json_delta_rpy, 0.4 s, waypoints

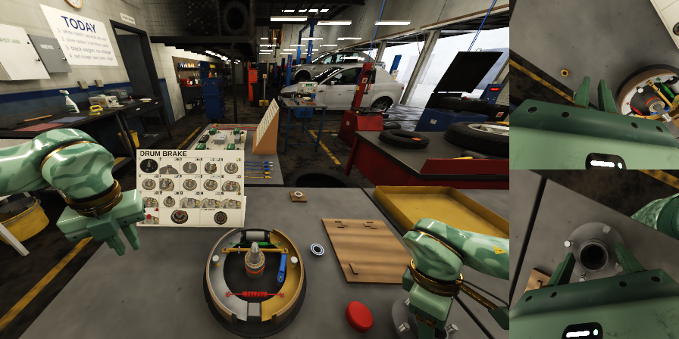R 298 -376 924, -28 -21 -94, -59 81 0, 74. L 387 272 1069, 1 0 -100, 46 -89 1, 16. Base. Head 0 31. Camera 157 0 1396, 86 0 -51, 0 -100 0

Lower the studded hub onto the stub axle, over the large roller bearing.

{"right": {"position": {"x": 0.0, "y": -0.3, "z": 2.1}, "rotation": {"roll": 0.3, "pitch": 0.0, "yaw": 0.0}, "grip": 0.44}, "base": {"forward": -0.1, "left": 0.2, "turn_left": 0.0}}
